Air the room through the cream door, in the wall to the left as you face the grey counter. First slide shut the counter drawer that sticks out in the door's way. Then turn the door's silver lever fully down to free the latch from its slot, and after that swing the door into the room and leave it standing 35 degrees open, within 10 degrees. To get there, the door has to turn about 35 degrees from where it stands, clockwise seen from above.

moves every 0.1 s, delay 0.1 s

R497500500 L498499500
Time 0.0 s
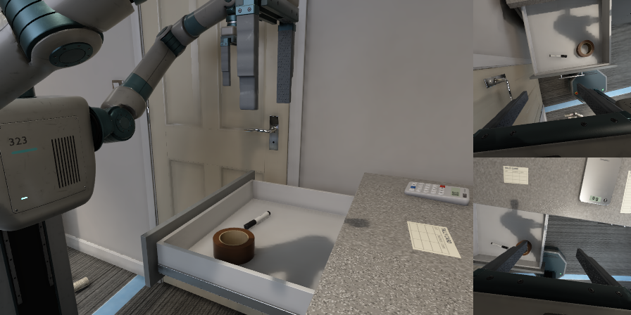C515 R510510370500600500452500412128e434480364 L500504509500600500451500413128e436463559

R497498500 L498497500
R497495499e502497504 L498494499e502495499
R497489499e501491502 L499488499e502489499
R497483499e501484500 L498482499e503482499
R497477499e502479503 L498476499e502477499
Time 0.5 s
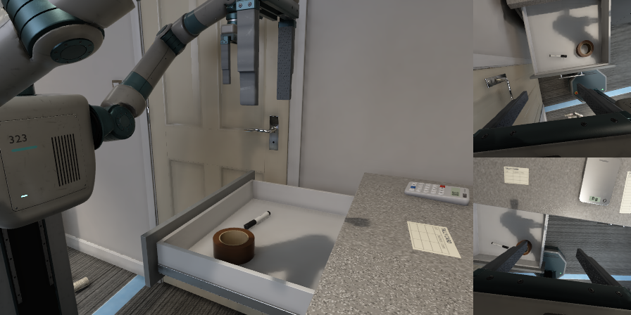C515 R511507370500600499452499412128e434478364 L500502509500600500451500413128e436461559

R497471500e502475509 L498471500e502473499
R497466500e503473519 L498465500e502470497
R497466500e503473519 L498465500e502470497
R497469500e503474513 L498468500e502471498
R497470500e502474508 L498470500e502472498
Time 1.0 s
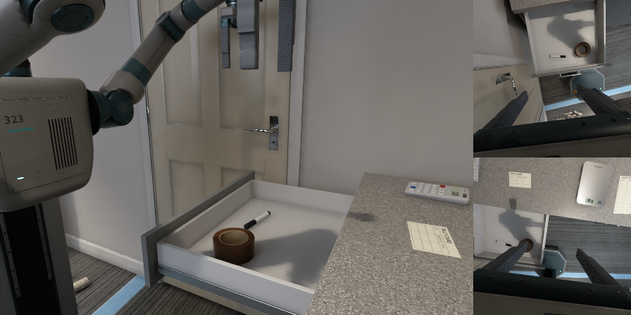C515 R510495370500600500452500412128e434467367 L500489509500600500451500413128e435450558

R497471499e502474505 L499471499e502472499
R497471499e502474504 L498470499e503472499
R496471500e501473503 L498470499e503472499
R496471500e501474504 L498470500e502472499
R496473500e501475501 L498472500e502473499
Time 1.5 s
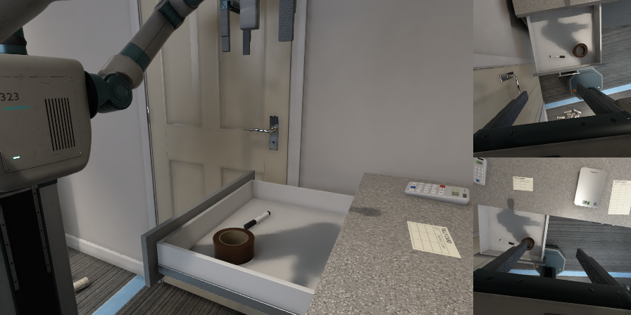C515 R511483370500600500452499412128e435455369 L500477509500600500451500413128e435438558

R497473500e502475503 L498472499e502473499
R497473500e502475501 L498472499e502473499
R497473499e501474501 L498471499e503472499
R496472499e501474503 L498470500e502472499
R496473499e501475503 L498471500e502473499
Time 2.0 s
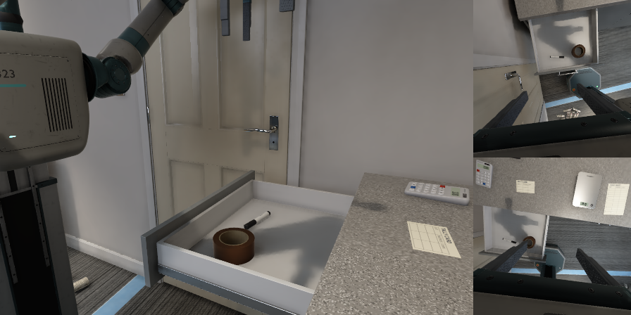C515 R511471370500600500452499412128e435444368 L500465509500600500451500413128e435426558

R496472500e502475505 L498471499e502473499
R496473500e501475501 L498473499e503473499
R496472500e502475503 L498472499e503473499
R496473499e501475501 L498473500e503473499
R497475499e501475497 L498474500e503474500
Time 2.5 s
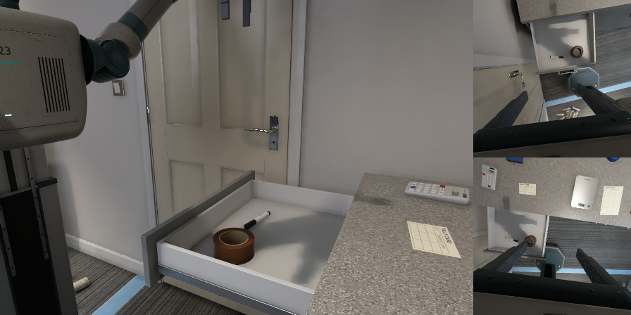C515 R511461370500600499452499412128e435432368 L500455509500600500451500413128e435415558

R496479500e500475486 L498477500e503475502
R496484500e500481488 L498482499e503481501
R496491499e500490494 L498489499
R497496499e501498503
Re501501506
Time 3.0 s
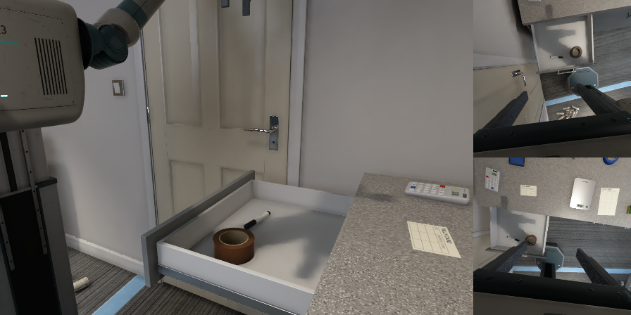C515 R510452370500600499452499412128e434422363 L500447509500600500451500413128e436405559

hold
hold
hold
hold
L505508493497503500496
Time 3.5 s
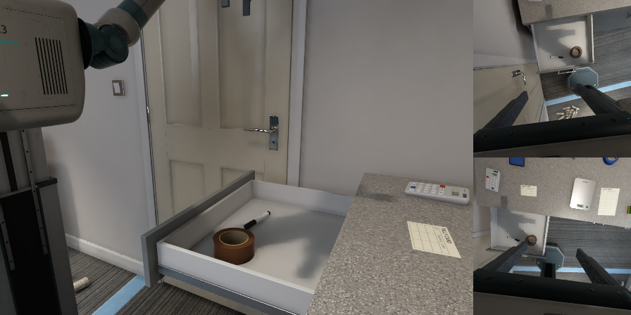C515 R511452370500600499452499412128e434422364 L500447510500600500451500413128e436405559

L513519486492505499487
L524535478487509499500
L530545473483512499491
L533553470481513499500
L533555468480514499489
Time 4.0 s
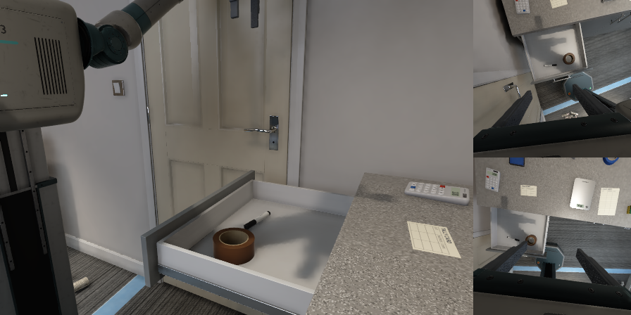C515 R511452370500600499452499412128e434422364 L508458502499599485442488419106e442413562

L531556468481513499500
L528557469481512498488
L525559471481511497500
L522562473482510497486
L518564477483508497500
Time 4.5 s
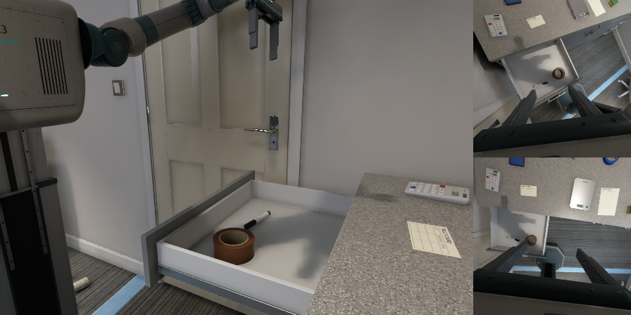C515 R511452370500600499452499412128e434422364 L521483490495591460429469437070e456434567

L513566480485507496483
L506567485486504495500
L499567489489502495483
L492563495491500495500
L488557499494498495500e488595513
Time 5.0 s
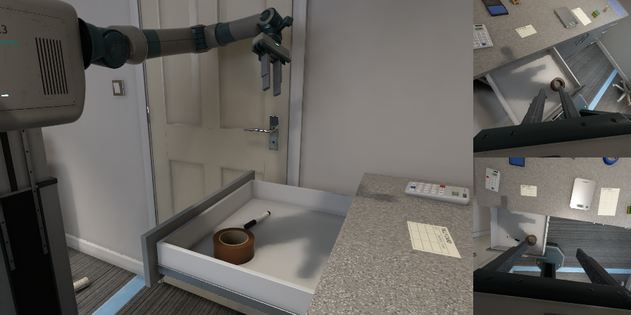C515 R511452370500600499452499412128e434422364 L526511483496582443422461450035e461458573

L484553503496496494484e480599510
L478555509498493493500e467598507
L472558516500491493488
L467558521502489492500
L465556525503488491495
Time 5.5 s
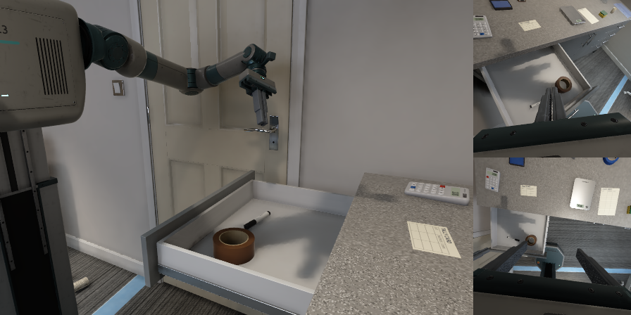C515 R511452370500600500452499412128e434422364 L518536486508579439423466446004e450500577

L463554527504487491500
L463553529504486491500
L463551531504486490500
L462550533505486490500
L462549534505486489500
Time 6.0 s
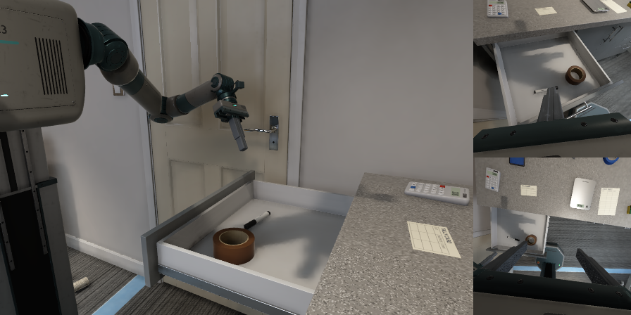C515 R511452370500600500452499412128e434422364 L503559498530579446432479430000e418529576

L462549535505486489500
L463549536504486488500
L464549536504486488500
L466549536504487487500
L470552532504489489500
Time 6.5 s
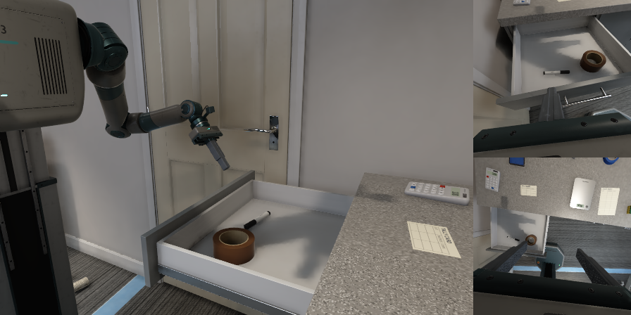C515 R510452370500600500452499412128e434422364 L488580513553574459445493417000e376543565

L478557523
L489560511501496497500
L503557500e501521477
L514547491e515526479
L522528486e524526484
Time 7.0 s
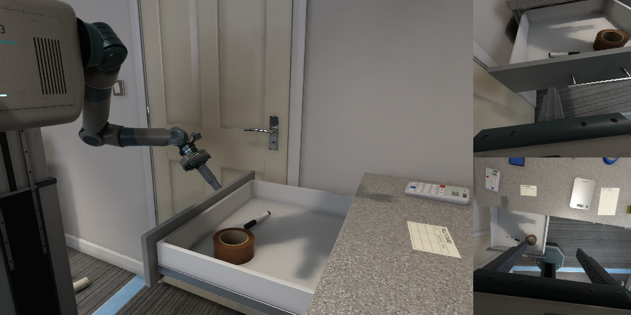C515 R510452370500600500452499412128e434422365 L482601520562571465451500413000e356548551

L522512486501500500500
L515501491
hold
hold
hold
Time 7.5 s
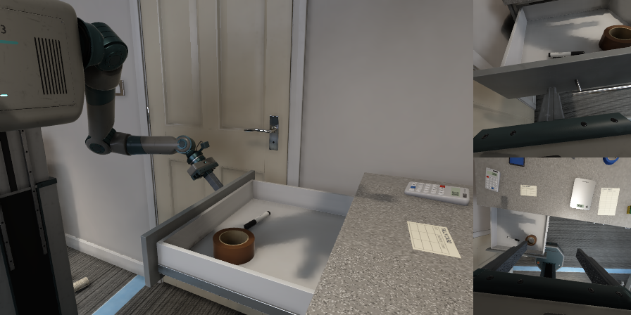C515 R511452370500600499452499412128e434422365 L490609516562571466451500413000e364556546

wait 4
L498498499
hold
hold
hold
L504499497
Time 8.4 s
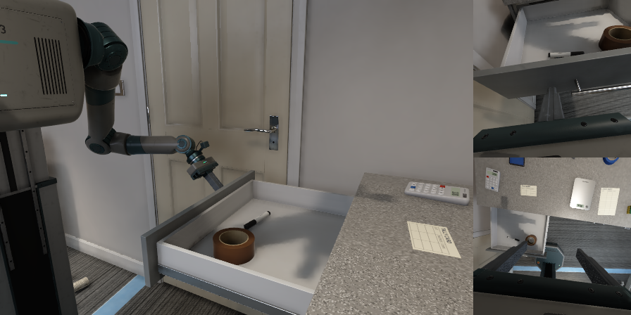C515 R510452370500600499452499412128e434422365 L490608515562571466452500413000e363556546

L511499493
L523499487
L533498481
L544498475e546525486
L553498470e555528482
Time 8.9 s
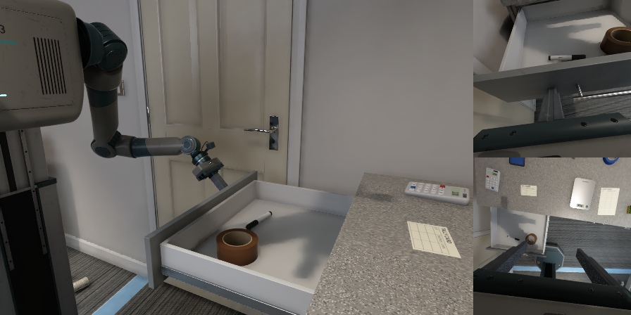C515 R510452371500600499452499412128e434422365 L497609512562571466452500412000e369559545

L559498466e561527478
R498500499 L561498465e564523478
L562497464e566520476
L562497464e566516474
L561497465e565513472
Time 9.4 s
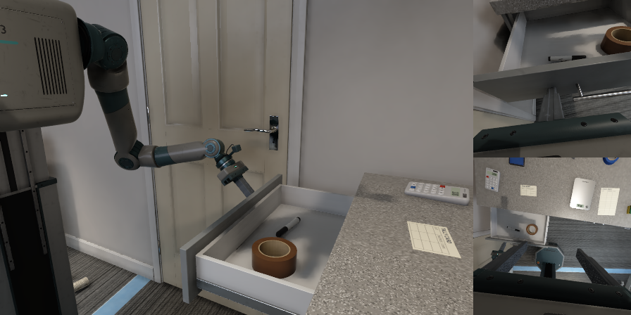C515 R511452370500600499452499412128e434422364 L522609498561571466452500412000e394569537

L561497465
L561497465
L562497465
L562497465
L561497465e562495464
